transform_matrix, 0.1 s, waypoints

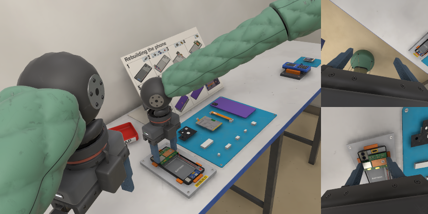R 812 -467 38, 0 0 -100, -39 -92 0, 62. L 729 -108 243, 0 0 -100, 0 -100 0, 110. Camera 516 69 569, 41 -75 -51, -91 -40 -13
right matrix: 0.923 -0.385 0.002 0.812 -0.385 -0.923 0.003 -0.467 0.000 -0.003 -1.000 0.038; gripper: 0.062
left matrix: 1.000 0.000 -0.002 0.729 0.000 -1.000 0.002 -0.108 -0.002 -0.002 -1.000 0.243; gripper: 0.110

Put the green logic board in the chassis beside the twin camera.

right matrix: 0.923 -0.385 0.002 0.812 -0.385 -0.923 0.002 -0.467 0.001 -0.003 -1.000 0.038; gripper: 0.060
left matrix: 1.000 0.000 -0.001 0.729 0.000 -1.000 0.001 -0.108 -0.001 -0.001 -1.000 0.243
